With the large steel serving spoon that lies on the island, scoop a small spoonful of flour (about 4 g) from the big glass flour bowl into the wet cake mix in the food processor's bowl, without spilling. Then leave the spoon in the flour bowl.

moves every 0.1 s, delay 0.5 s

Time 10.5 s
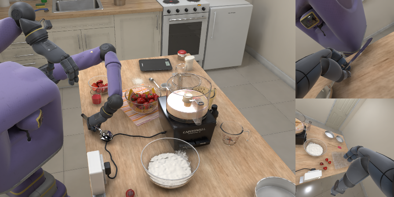C534 R428614446500600500587500450075t517495605i526586607m507586607e351618446 L428735531492598519594500535000t517469606i526453607m507453607e439660590

Rt500508499i500494499m500497499 Lt500506500i500491500m500484499
Rt500501500i500496500m500496500 Lt500501500i500499501m500496500
Rt500499500i500498500 Li500503501m500502501
Rt501512498i500489497m500493499 Lm500503501
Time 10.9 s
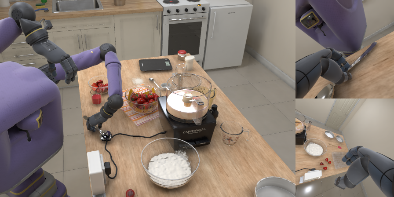C534 R428614446500600500587500450046t517510606i526571607m507571607e351618446 L428736531493598519594500535015t517477606i526446606m507446606e439660590

Rt500502500i500499500m500499500 Lm500503500
Rt500509498i500494498m500497499
Rt499495501i500503501m500503501 Lm500502500
L499500500
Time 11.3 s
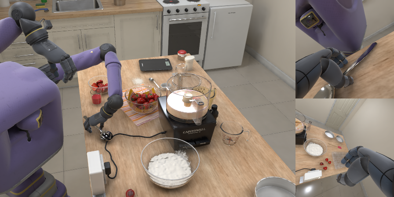C534 R428614446500600500587500450031t517517605i526564607m507564607e351618446 L428736531492598519594500535038t517485606i526432606m507432606e439660590

Rt500495501
R498501500500499500500 L499497500500499499500
R497505502500497499500 L500493500500497499500
R495512506501493499500 L500486500500494500500
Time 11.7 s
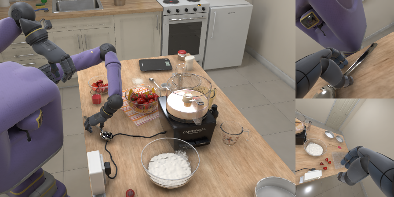C534 R428614446500600500587500450020t517524604i526559606m507559606e351618446 L428736531492598519594500535035t517485606i526434607m507434607e439660590

R492519509502490499500 L501480499500490500500m500499500
R492526512502487499500 L503478499500487500500
R491532515503483499500 L506480500500485500500
R491535516503482499500 L509484500499483499500
